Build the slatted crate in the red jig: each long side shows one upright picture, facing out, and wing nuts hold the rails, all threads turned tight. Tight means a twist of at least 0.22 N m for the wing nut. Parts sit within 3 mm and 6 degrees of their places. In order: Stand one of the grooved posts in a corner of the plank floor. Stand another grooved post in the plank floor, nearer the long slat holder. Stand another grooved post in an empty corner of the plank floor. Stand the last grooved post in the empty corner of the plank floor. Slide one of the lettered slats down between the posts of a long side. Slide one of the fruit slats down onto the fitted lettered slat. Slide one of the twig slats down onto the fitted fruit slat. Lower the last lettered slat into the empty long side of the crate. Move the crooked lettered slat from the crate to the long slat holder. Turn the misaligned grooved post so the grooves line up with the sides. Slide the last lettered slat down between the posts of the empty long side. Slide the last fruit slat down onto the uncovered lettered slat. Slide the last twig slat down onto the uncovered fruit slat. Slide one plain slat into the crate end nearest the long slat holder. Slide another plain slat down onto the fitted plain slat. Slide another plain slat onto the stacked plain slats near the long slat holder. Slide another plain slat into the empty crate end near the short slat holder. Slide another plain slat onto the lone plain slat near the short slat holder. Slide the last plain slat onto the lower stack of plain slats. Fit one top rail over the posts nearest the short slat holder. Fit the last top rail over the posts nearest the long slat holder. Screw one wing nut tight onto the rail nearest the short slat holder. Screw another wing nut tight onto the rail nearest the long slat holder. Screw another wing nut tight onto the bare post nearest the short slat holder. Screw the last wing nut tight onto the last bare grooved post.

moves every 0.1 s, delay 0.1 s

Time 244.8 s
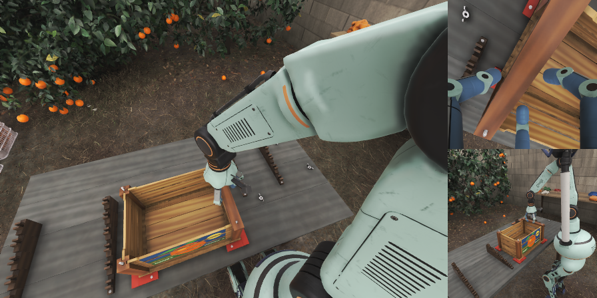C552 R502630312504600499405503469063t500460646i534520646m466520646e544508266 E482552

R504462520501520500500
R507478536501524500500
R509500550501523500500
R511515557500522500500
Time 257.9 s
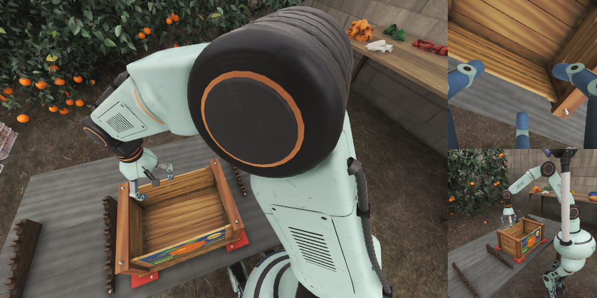C552 R450627320501600501404501473083t500444647i540523646m459524647e515521283 E482552

R533510550501502500500t500509500i489494487m511494487
R533510549501503500500t500511496i490494491m510494490
R535511550t500512492i490495495m510494494
R537512548501502499500t500512489i497498498m508495497
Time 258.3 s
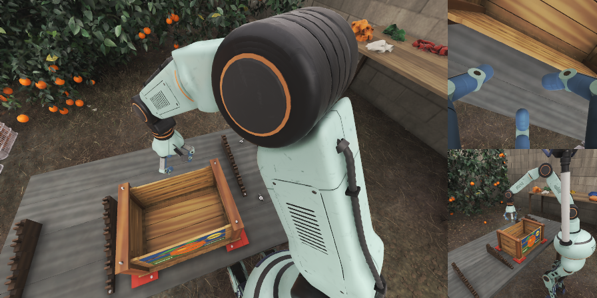C552 R462631339500600500403500476058t500454646i528516634m471517635e517523290 E482552

R539511546501502499500t500512489i495498499m504498499
R541511542500502500500t500510493m503498500
R544511540500502500500t500508497
R547512537501503499500t500506499i499499500
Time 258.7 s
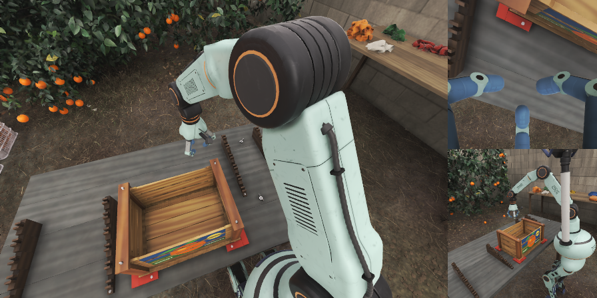C552 R479636359500600500402500479038t500470633i522513632m478513633e522527299 E482552

R549512534t500496503i497498499m504498498
R550512530501502500500t500502498i488493493m512493492
R552511527500502500500t500502500i500500501m500501500
R555512524500503500500m497502502
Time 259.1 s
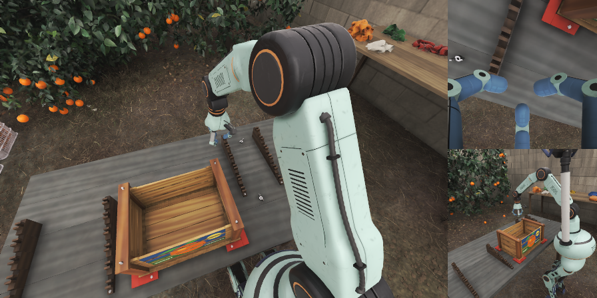C552 R500642374500600500402500482030t500472634i518511631m482510631e529531308 E482552

R557512521t500502500
R556511518501502499500
R557511517500502499500
R558512518500502500500i501500500
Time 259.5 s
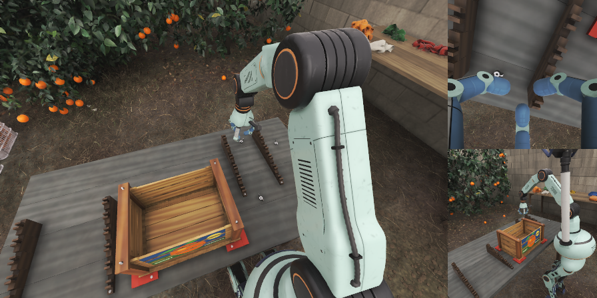C552 R527647385500600500401500486031t500476633i520512633m480512633e541535316 E482552

R557512518500502500500
R557511517501502499500
R557512516500502499500
R555517516500503499500
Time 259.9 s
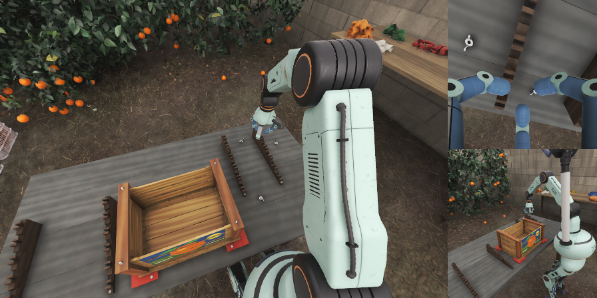C552 R549652391499600500401499488032t500476633i521512633m480512633e549539320 E482552

R551524516500503500500
R536533512500502500500
R522539507501502499500
R510534503
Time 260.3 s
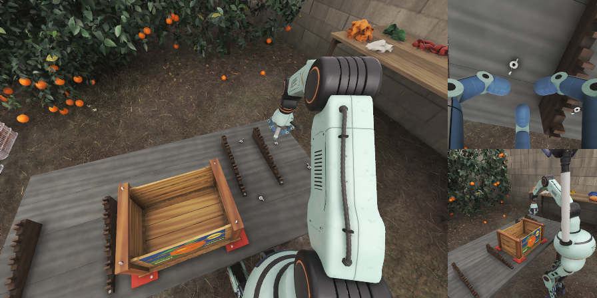C552 R571664398499600499400499493032t500476633i521512633m480512633e561553329 E482552

R503523501
R500511500
R499503499500500500500
hold
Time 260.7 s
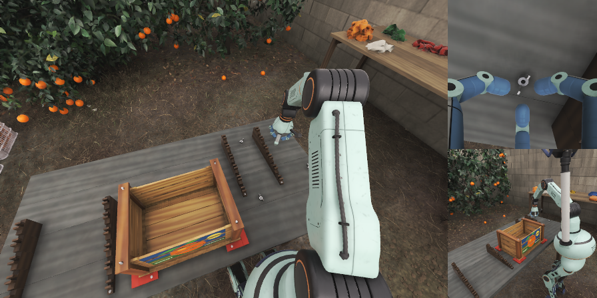C552 R572673399500600500400500493032t500476633i521512633m480512633e561556331 E482552

hold
R499507501500498500500
R498514501500496500500
R499515501
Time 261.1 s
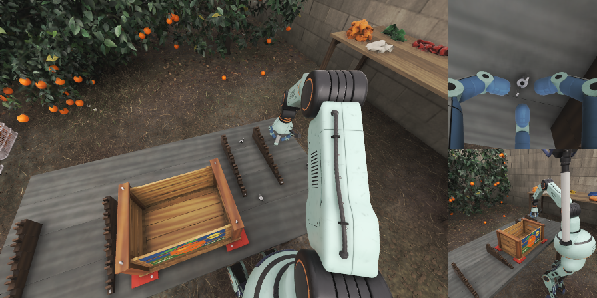C552 R572676399500600499400500490032t500476633i521512633m480512633e561558332 E482552

R499512500500499500500
R499511500
R500510500
R500506500
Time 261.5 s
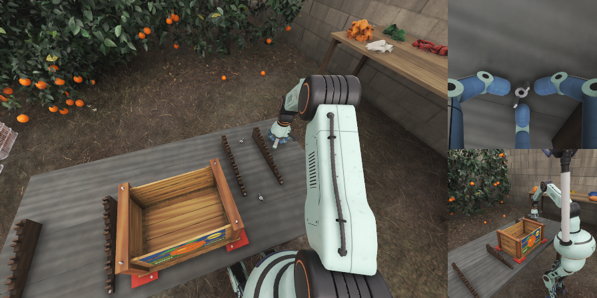C552 R572681399500600499401500490032t500476633i521512633m480512633e561562334 E482552

hold
R500500500
hold
Rt500505500i495497500m504497500
hold
Rt500505500m504497500
